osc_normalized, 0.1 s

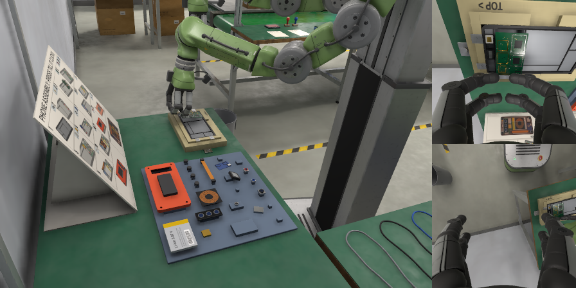R 472 -242 213, 0 0 -100, 0 100 0, 126, tips 18 -74 147, 18 74 147, -18 74 147, -18 -74 147. L 553 -9 39, 19 9 -98, -23 97 5, 14, tips 18 15 131, 18 -15 131, -18 -10 128, -18 10 128. Camera 558 938 537, -12 -83 -54, -99 12 5

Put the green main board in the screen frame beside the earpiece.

[0.000, 0.000, 0.000, 0.000, 0.000, 0.000, -1.00, 0.000, 0.000, 0.000, 0.000, 0.000, 0.000, 0.000, 0.000, 0.000, 0.000, 0.000, 0.000, -0.009, -0.002, -0.013, 0.007, 0.014, 0.014, 1.00, 0.000, 0.000, 0.000, 0.000, 0.000, 0.000, 0.000, 0.000, 0.000, 0.000, 0.000, 0.000]
